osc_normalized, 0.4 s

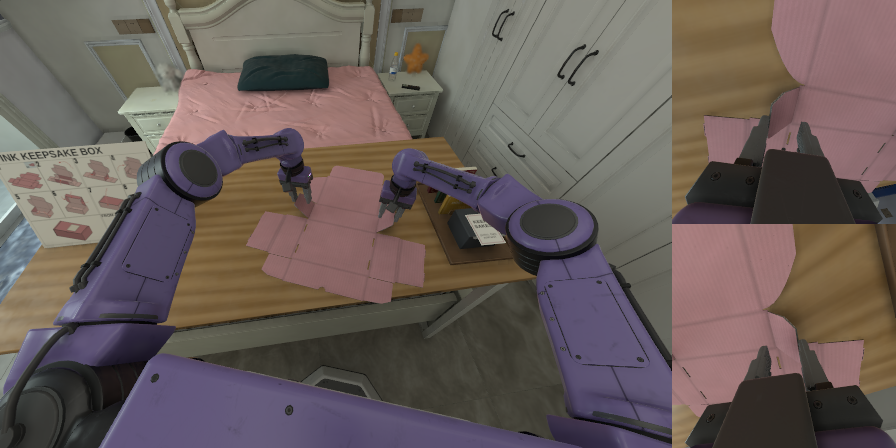R 631 -67 76, 1 9 -100, -8 -99 -9, 41. L 653 231 77, 0 -9 -100, -7 -99 9, 42. Base. Head 10 53. Camera 120 13 682, 59 11 -80, 18 -98 0

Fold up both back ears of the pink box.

[0.026, 0.303, 0.037, 0.113, -0.008, -0.004, 0.15, -0.020, -0.299, 0.037, -0.114, 0.012, -0.009, 0.14, 0.000, 0.000, 0.000, 0.000, 0.000]
